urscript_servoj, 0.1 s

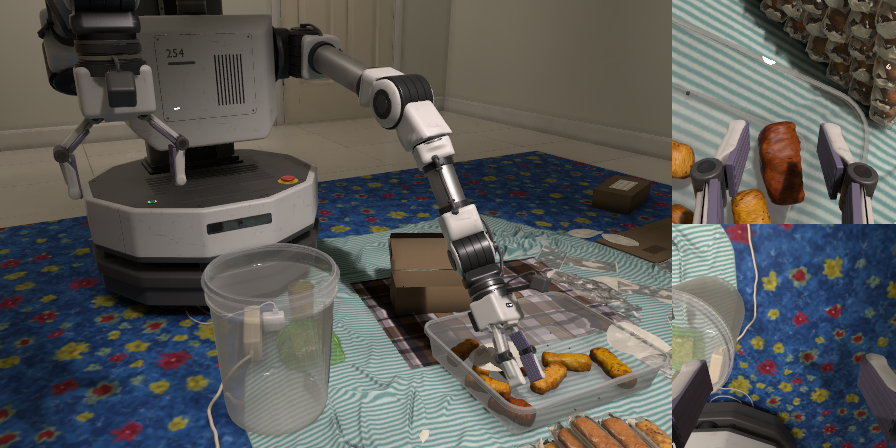R joints 129 -1 63 0 -67 1, 678 -248 434, 0 0 -100, 0 -100 0, 96. L joints 83 5 50 -30 15 -134, 793 293 78, 73 -4 -68, 20 -94 27, 48. Torso joints 22. Camera 1297 -309 611, -83 43 -35, 46 89 0
servoj([2.2524, -0.0173, 1.0911, -0.0018, -1.1620, 0.0137]) # right
rq_move(0) # right
servoj([1.4554, 0.0957, 0.8680, -0.5301, 0.2563, -2.3331]) # left
rq_move(127) # left
set_torso([0.022])

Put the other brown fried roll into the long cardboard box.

servoj([1.3618, 0.0840, 0.7211, -0.6404, 0.2207, -2.2359]) # left
